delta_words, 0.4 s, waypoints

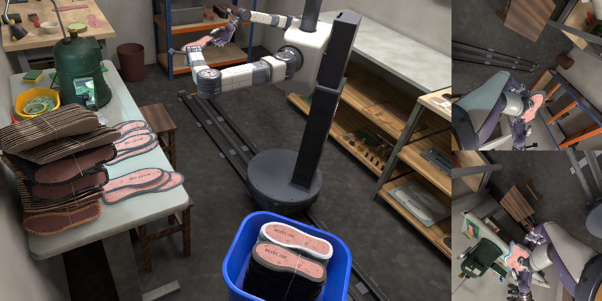R -32 782 1872, -80 0 -60, -8 99 10, 31, tips 15 23 124, 21 69 126, 4 69 126, -13 71 122, -27 76 110. L -144 788 1687, -8 -9 99, 12 -99 -8, 0, tips 15 -37 124, 21 -51 126, 4 -50 125, -12 -48 121, -28 -49 109. Base. Camera 1706, 4 65 76, 100 -6 0

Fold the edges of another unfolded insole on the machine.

R left 14 near 10 tipaway 0 close 17t500507500i500489500m500490500r500492500l500496500 L right 1 up 1 tipaway 0t502484494i499508497m500502499r500501500l500500500 B500500500
